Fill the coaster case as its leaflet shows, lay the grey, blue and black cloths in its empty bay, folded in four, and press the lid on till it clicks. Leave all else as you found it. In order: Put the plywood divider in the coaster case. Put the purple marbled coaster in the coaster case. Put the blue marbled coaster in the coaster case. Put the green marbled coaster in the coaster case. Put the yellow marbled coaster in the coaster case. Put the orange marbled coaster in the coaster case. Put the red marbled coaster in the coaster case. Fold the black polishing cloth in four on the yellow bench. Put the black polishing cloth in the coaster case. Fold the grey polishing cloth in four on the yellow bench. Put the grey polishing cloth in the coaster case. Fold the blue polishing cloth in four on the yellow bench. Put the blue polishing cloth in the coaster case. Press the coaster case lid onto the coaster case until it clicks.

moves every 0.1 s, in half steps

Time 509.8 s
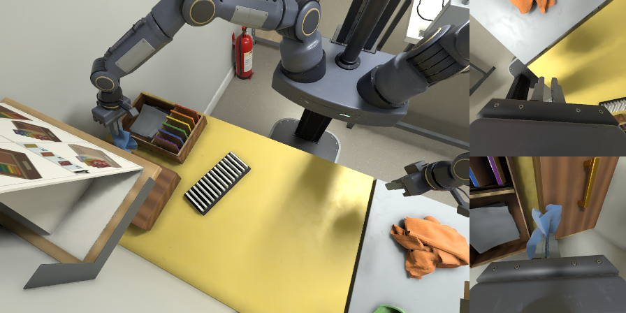C565 R391662354468592479460467414004e477573388 L613664303486598516408493461014e628539333

R505458510510500495500
R506458511511500494500
R508458515512500492500
R509460514512500492500
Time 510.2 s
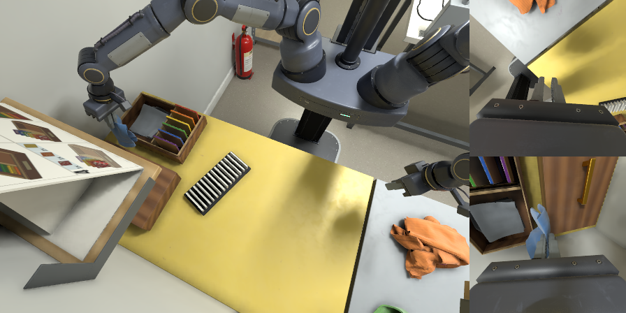C565 R392653356472595487459476412004e479571387 L613665303486598516408493461014e628539333

R508466512511500494500
R506476508510500495500
R506486505
R503494503
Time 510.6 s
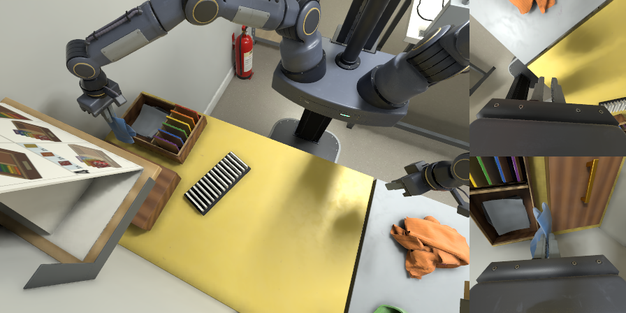C565 R392648358476597493458483411004e479571386 L613665303486598516408493461014e628539333

hold
hold
hold
hold
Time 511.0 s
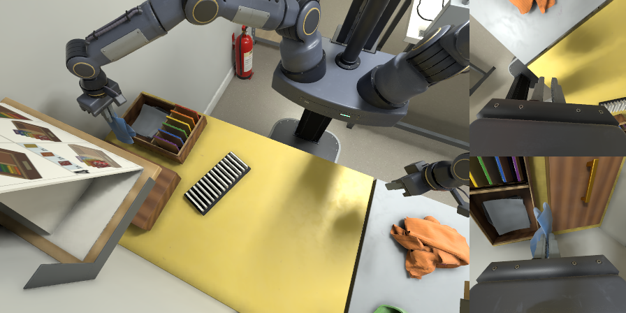C565 R392648358476597493458483411004e479571386 L613664303486598516408493461014e628539333

hold
hold
hold
R503500503
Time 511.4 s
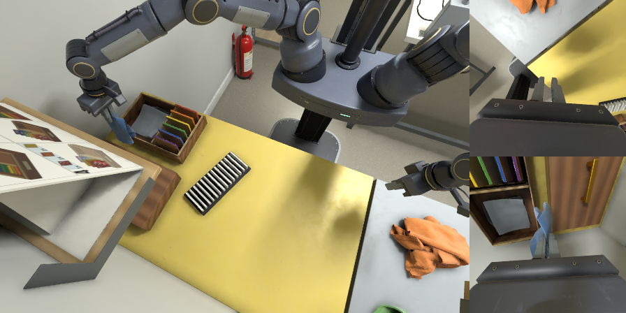C565 R392648358476597493458483411004e479571386 L613664303486598516408493461014e628539333

hold
hold
hold
hold
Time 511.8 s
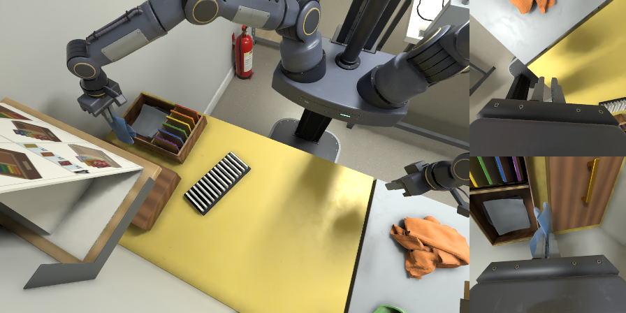C565 R392649358476597493458483411004e479571386 L613664303486598516408493461014e628539333

hold
hold
hold
hold
hold
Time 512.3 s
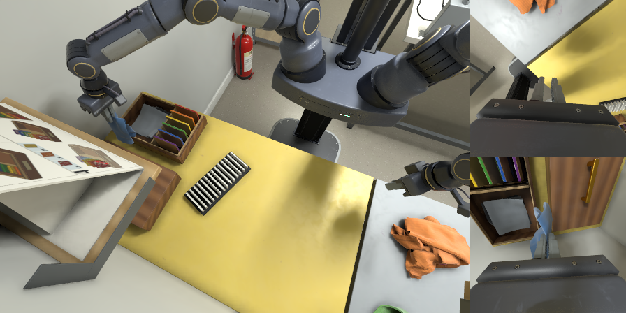C565 R392649358476597493458483411004e479571386 L613665303486598516408493461014e628539333

hold
hold
R503504500500496500500
R501510499500492500500
R500520497500488500500
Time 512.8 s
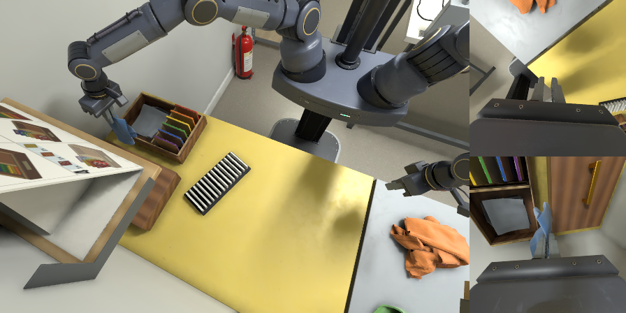C565 R392650358476597493460483410004e479572386 L613665303486598516408493461014e628539333

R500526497499486501500
R500530497496486502500
R501530496495488503500
R499526492493490505500
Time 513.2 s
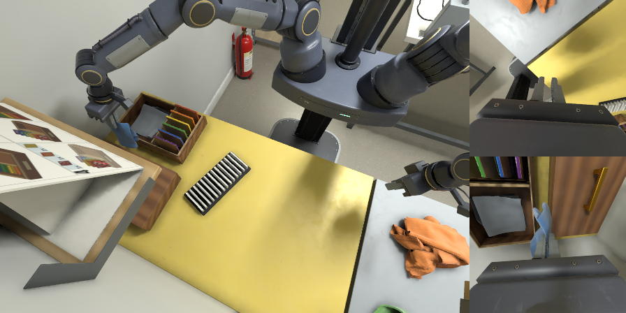C565 R392657357475596488470480407004e477574387 L613664303486598516408493461014e628539333

R496520489492492506500
R493512481489494506500
R488502474488496508500
R491498474489496506500
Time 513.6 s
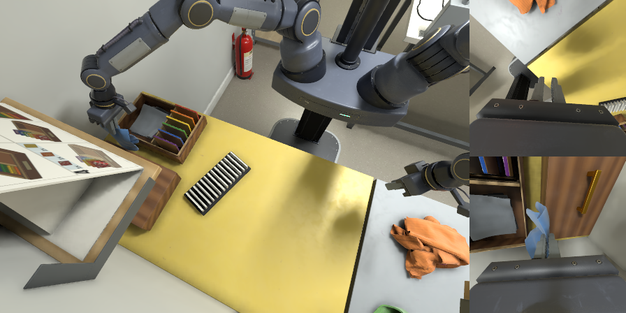C565 R390659352472594480475472407004e476575389 L613664303486598516408493461014e628539333

R493498483493498505500
R497498492495498503500
hold
hold
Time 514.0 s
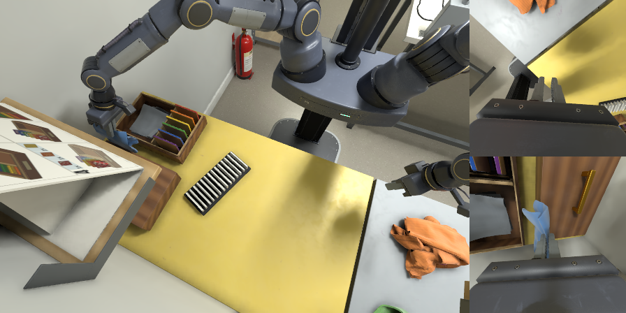C565 R389660351471593476476469408004e475576389 L613665303486598516408493461014e628539333

R503496500
hold
hold
hold
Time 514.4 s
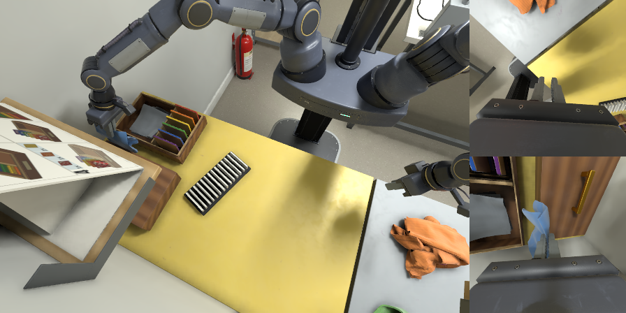C565 R389659350471593476476469408004e475576389 L613665303486598516408493461014e628539333

hold
hold
hold
hold
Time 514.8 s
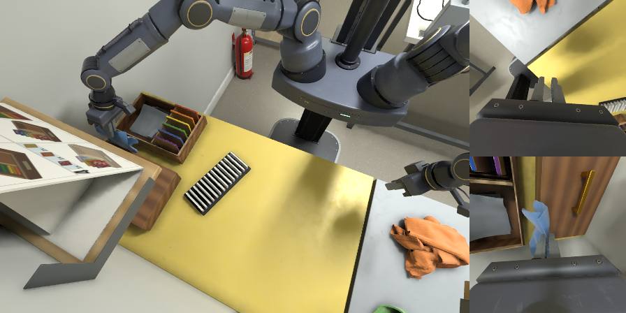C565 R389659350471593476476469408004e475576389 L613664303486598516408493461014e628539333

hold
hold
R504502504500502500500
R505510507499504501500
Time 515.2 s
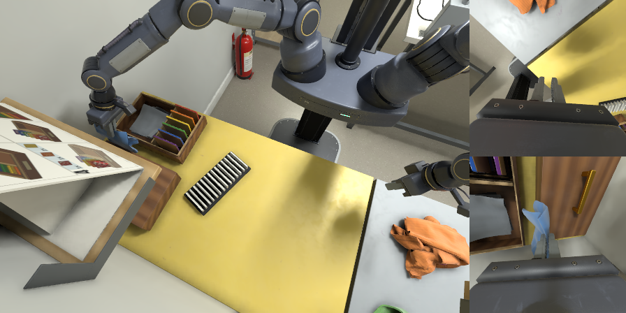C565 R389660351471593477476469408004e475576389 L613664303486598516408493461014e628539333

R506518508497508500500e501504493
R506524511496510499500e501506496
R509524514496508499500e499502501
R511524518494508500500e498498506
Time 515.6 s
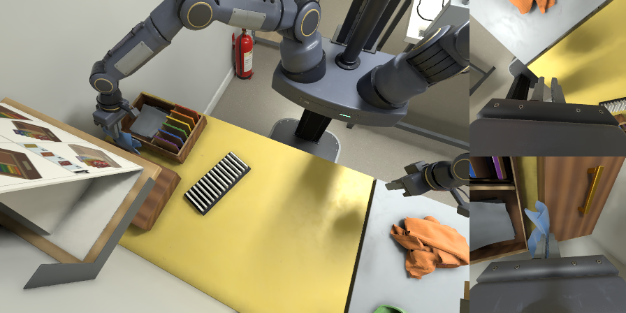C565 R390665353470592476470467411004e475576389 L613664303486598516408494461014e628540333

R511518521494508500500
R511516523494508500500
R513512525494508500500
R514512526494506500500
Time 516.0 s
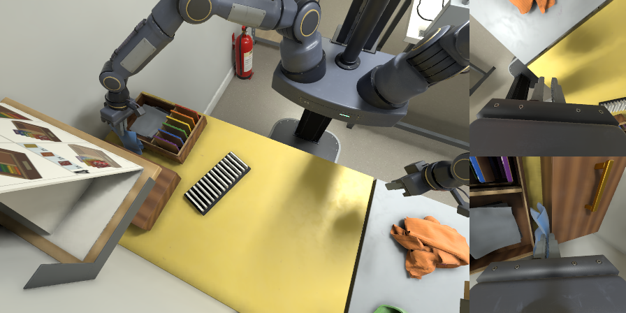C565 R392669357468591474465463414004e475574392 L613664303486598516408493461014e628540333

R515510529496504499500
R515510529497504500500
R514510526497504500500
R514510526
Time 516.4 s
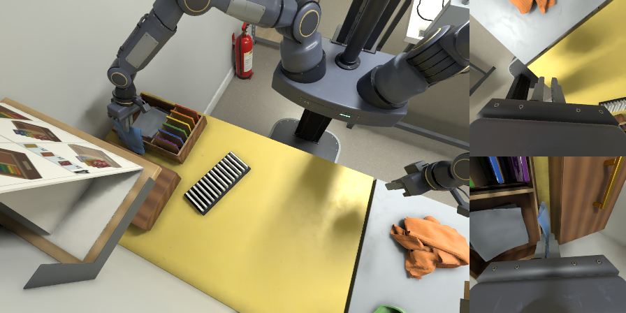C565 R395672363467590473463461416004e475572396 L613665303486598516408493461014e628540333

R515510529496502499500
R513512528
R513512528496500499500
R513512525496500499500
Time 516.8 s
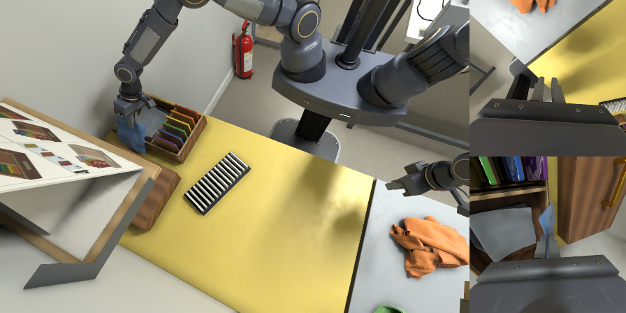C565 R397675369468590470462459417004e474571401 L613665303486598516408493461014e628540333

R511508523
R510506516e496498526
R506502508499500501500e495500517
hold
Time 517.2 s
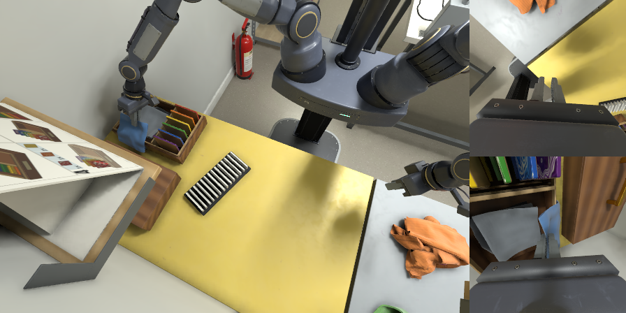C565 R398676371468590470462458418004e472570406 L613664303486598516408494461014e628540333

hold
hold
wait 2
R503500505
R506506511499500499500
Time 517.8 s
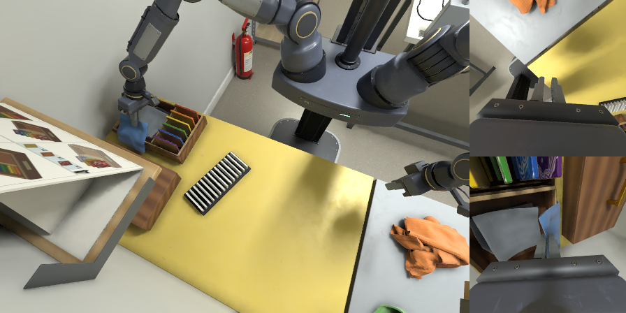C565 R398676371468590469462458418004e472570406 L613665303486598516408494461014e628540333

R510512516497500500500e492506530
R513516519497500500500e490508542
R513516522497500500500e490508545
R513516522496500499500e491510540
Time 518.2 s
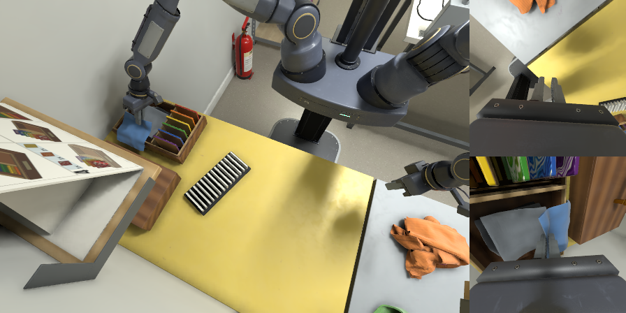C565 R400680375468589468461457419004e471572413 L613664303486598516408493461014e628540333

R513518522e491512540
R514518520497498500500e491514540
R513514522497498500500e494512540
R513514525497500500500e495512541
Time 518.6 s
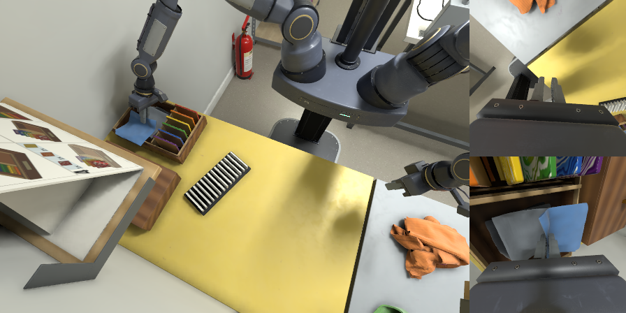C565 R402684379469589466462455419004e469574422 L612665303486598516408494461014e628540333

R513514525497500500500e497512540
R514514523496500499500e497512540
R514512523e497514540
R513510525497498500500e500512540
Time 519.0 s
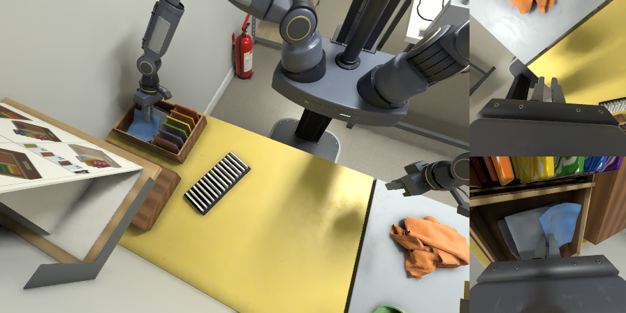C565 R404687385469588464462454420004e468576430 L612664303486598516408494461014e628540333

R514510526497498500500e501512541
R516508527e503512542
R515504529497500500500e506510545
R513504528e505510539
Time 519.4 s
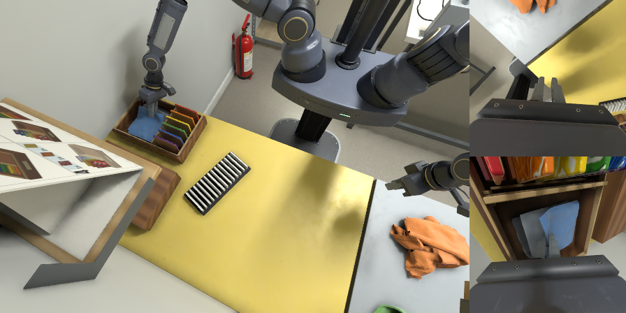C565 R407689390469587462462452421004e469579439 L612665303486598516408494461014e628540333

R511504523499498499500e503512532
R508502515499498499500
R505500510
hold
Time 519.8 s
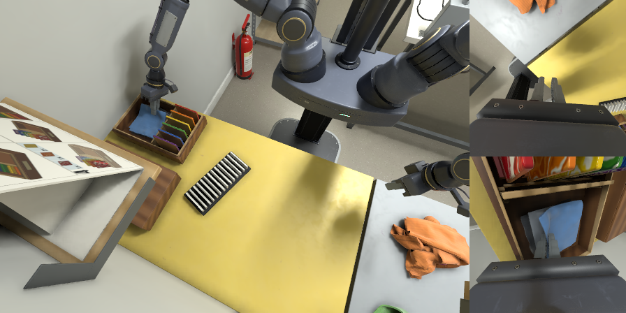C565 R408690393470587461463452421004e470580444 L612664303486598516408494461014e628540333

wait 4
R501496501500500500512
hold
hold
R503498500
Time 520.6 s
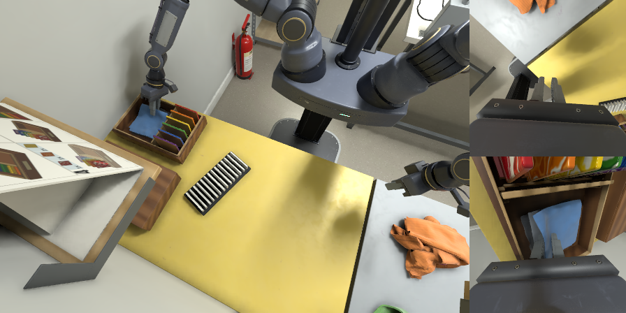C565 R408690393471587461462452421016e470580444 L612664303486598516408493461014e628540333

hold
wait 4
R508490509
R511480518503500500500
R513464525507500498500
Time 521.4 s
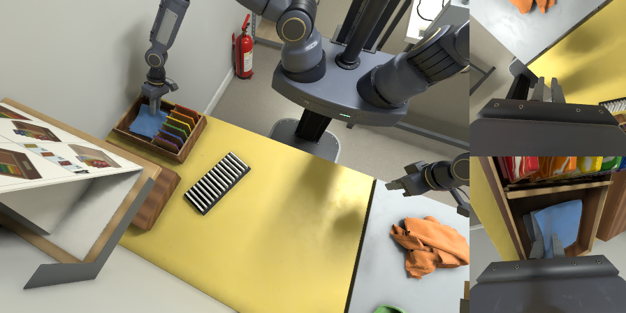C565 R409689394471587461462452421016e471578445 L612665303486598516408494461014e628540333

R513454522510502495505
R512446511511508491500
R510446498506514487512
R508442488503520484500
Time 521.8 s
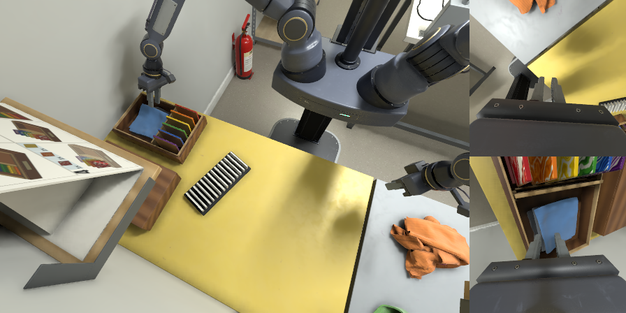C565 R411678397474591469456460420028e475568439 L613664303486598516408494461014e628540333

R506444487502524483507
R506442484500526484500
R508444485500526484507
R507448483500526484500
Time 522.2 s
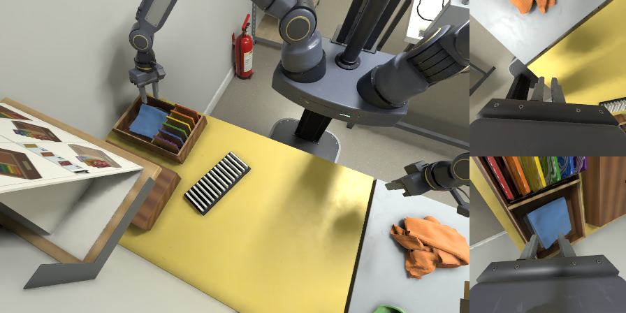C565 R412667394480594473438466429042e478560432 L612665303486598516408494461014e628540333

R507454480500526484507
R506464478498528487500
R503474481496530489507
R503480481496530489500
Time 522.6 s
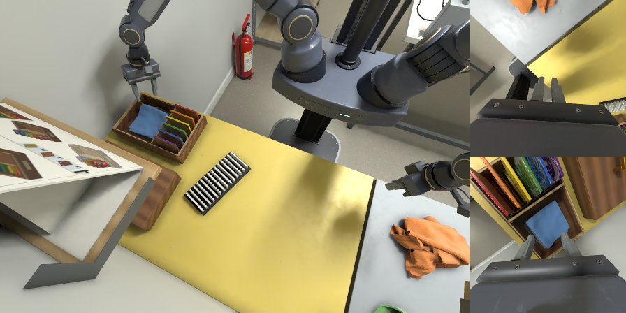C565 R413660390484596476422473444056e481557427 L613665303486598516408493461014e628540333

R504480480496530489506
R504478480495530490500
R506478478495532490507
R504480480495532488500
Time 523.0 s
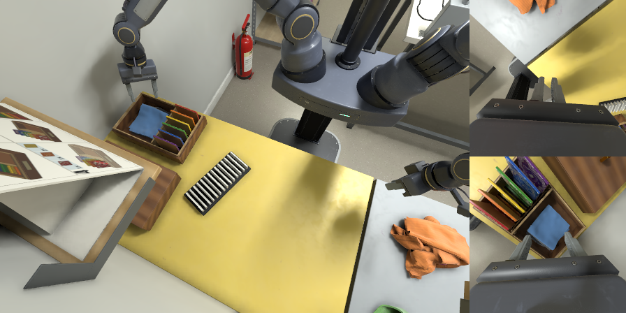C565 R413656385486596476410478463069e482555424 L613664303486598516408493461014e628540333

R503478479495530488507
R503480479496530489500
R506480478495530490507
R506478478495530490500
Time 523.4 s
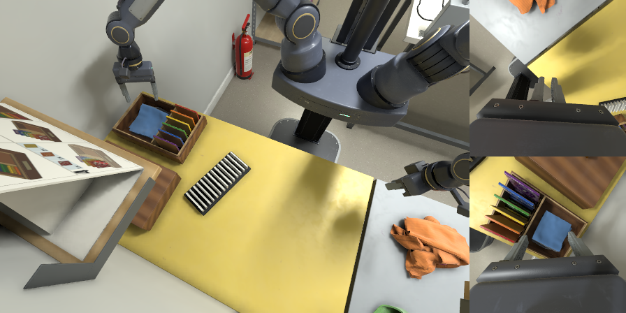C565 R413652381489596476402485485083e482554420 L613665303486598516408493461014e628540333

R504478480496530489507
R503478479496530489500
R503480479496530489506
R504478480495532490500
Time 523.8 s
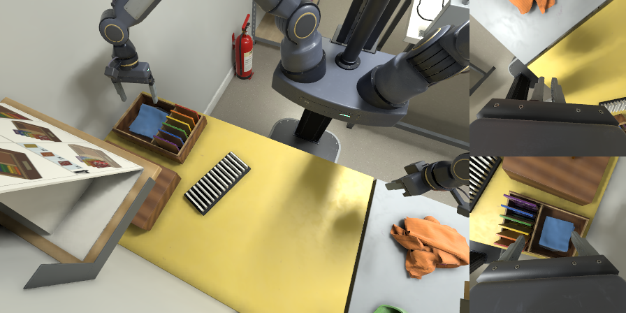C565 R414648377491597476400492504096e483554417 L613664303486598516408493461014e628540333

R504480480495530490504
R505482483497524492500
R503488487498518493500
R502492494498510496500
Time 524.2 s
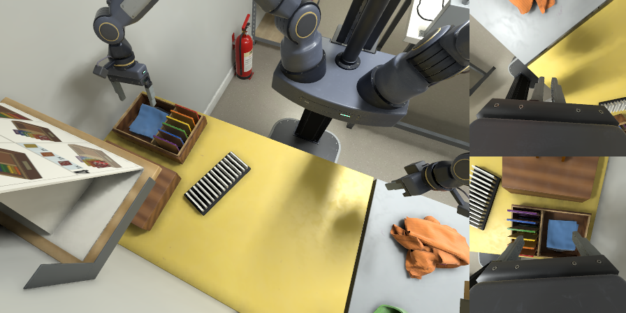C565 R414645373493597475403499524100e483553415 L613665303486598516408493461014e628540333

hold
hold
hold
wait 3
R496504489497500503500
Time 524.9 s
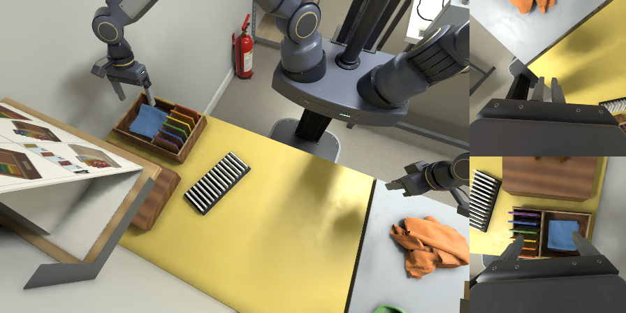C565 R414645372493596475404500527100e483554415 L613664303486598516408493461014e628540333

R491510474495502503503
R486518453489506504500
R481522440485508505500
R479526436485508505500
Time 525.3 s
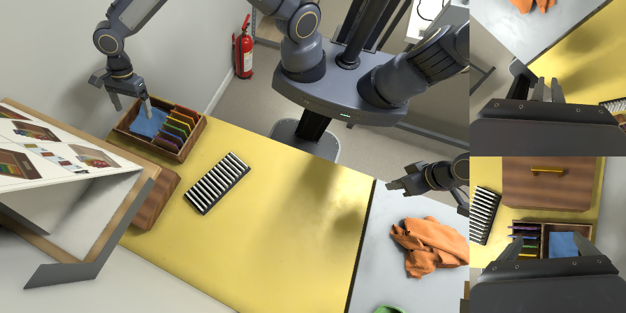C565 R411649362489594467405500530103e480557412 L613665303486598516408493461014e628540333

R478526435486506507500
R478524435485506508500
R479524433485506508503
R478524435483508507500
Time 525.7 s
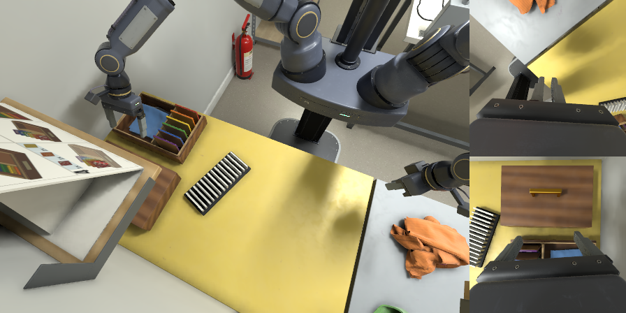C565 R406655348484590459406499535106e476564408 L613664303486598516408493461014e628540333

R479524433483508507500
R479526436485508505500
R479524436485506505503
R479524436486506507500
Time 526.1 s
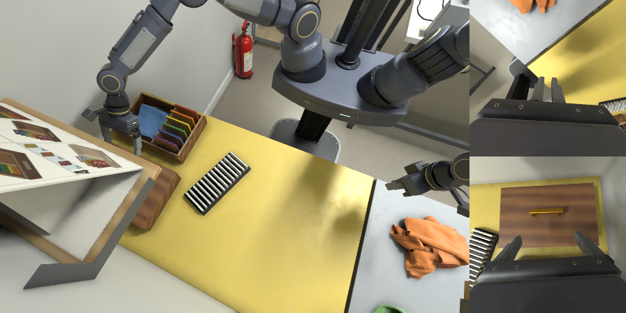C565 R401660336479585451408500539109e472573403 L613664303486598516408493461014e628540333

R478524438485508508500
R484518449488506505500
R489512464490504505500
R494504479495502503500
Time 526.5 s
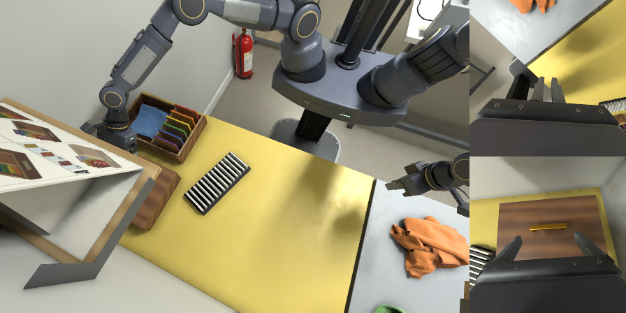C565 R397665324473579445410500543109e470581398 L613664303486598516408493461014e628540333

hold
hold
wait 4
R498510493500502500500
R493520486
